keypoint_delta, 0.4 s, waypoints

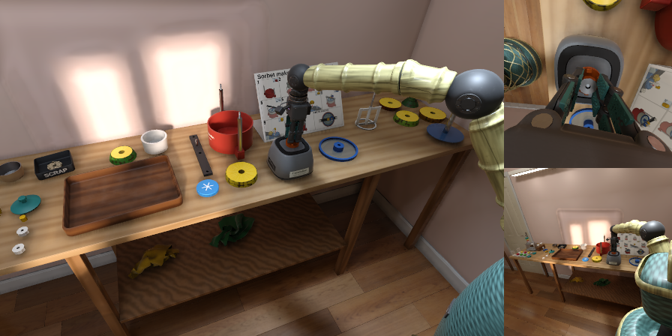R 167 660 973, 0 100 0, -19 0 98, 25. Base. Camera 816, 1 65 76, 100 -2 0

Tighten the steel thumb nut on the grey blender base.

R500499501499500488501500513 B500500500
